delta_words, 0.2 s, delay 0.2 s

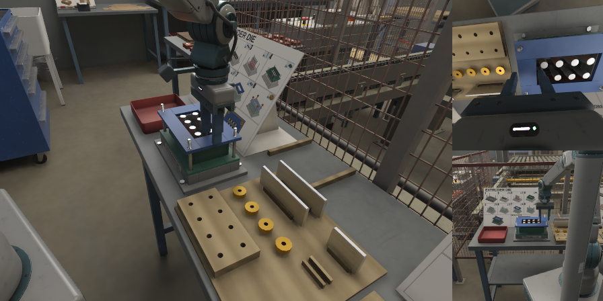R -22 309 510, 0 100 0, -47 0 88, 43. Base. Camera 427, 2 57 82, 100 -3 0

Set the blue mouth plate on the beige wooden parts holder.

R down 11 tipaway 0 B500500500
